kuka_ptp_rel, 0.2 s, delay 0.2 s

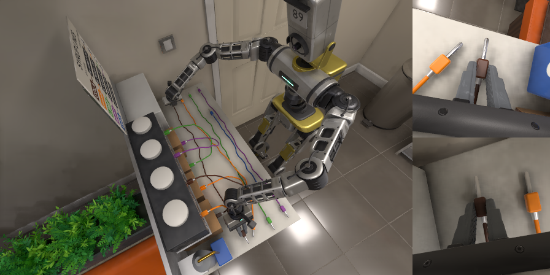R joints 85 42 -112 55 -110 74 -64, 555 -481 880, 4 -50 -86, -100 4 -7, 15. L joints 88 31 -118 57 75 -76 123, 579 379 882, 7 50 -86, 100 -2 7, 15. Torso joints 445. Base. Camera 660 432 1821, -16 -50 -85, -88 47 -12

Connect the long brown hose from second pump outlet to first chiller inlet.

R: PTP_REL {A1 3.04, A2 4.76, A3 -0.29, A4 10.67, A5 -2.47, A6 1.31, A7 -0.79}
R: GRIP(0.0)
L: PTP_REL {A1 4.46, A2 4.71, A3 0.16, A4 11.93, A5 -0.18, A6 -4.86, A7 3.13}
L: GRIP(0.0)
